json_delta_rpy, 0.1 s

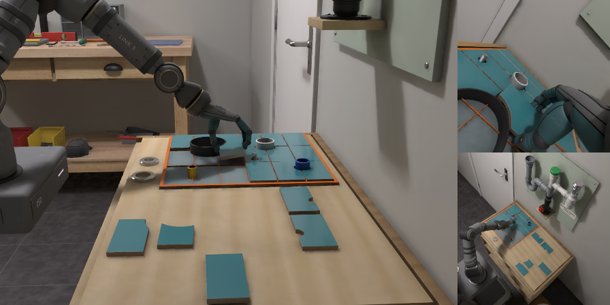R 549 203 50, 17 4 -98, 98 -2 17, 51, tips 12 8 104, 18 71 105, 3 72 105. Base. Camera 482 -928 406, 5 95 -31, 100 -6 0

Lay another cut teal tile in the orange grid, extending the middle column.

{"arm": {"position": {"x": -0.2, "y": 0.3, "z": -2.3}, "grip": 0.45}}
